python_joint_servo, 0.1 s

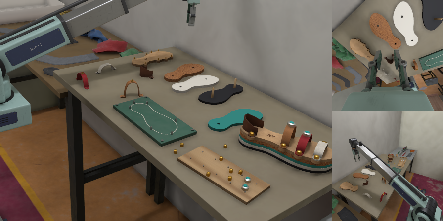R joints 11 111 222 222 0 -111 18, 878 -164 255, 1 0 -100, -49 -87 0, 32. Torso joints 701. Base. Camera -339 -1517 795, 56 68 -48, 79 -61 7
arm.servo_j([0.197, 1.942, 0.222, 0.222, 0.003, -1.937, 0.313])
arm.gripper.move(0.032)
torso.move(0.701)
base.move(0.000, 0.000, 0.000)

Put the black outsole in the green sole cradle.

arm.servo_j([0.266, 1.906, 0.216, 0.216, -0.006, -1.905, 0.459])
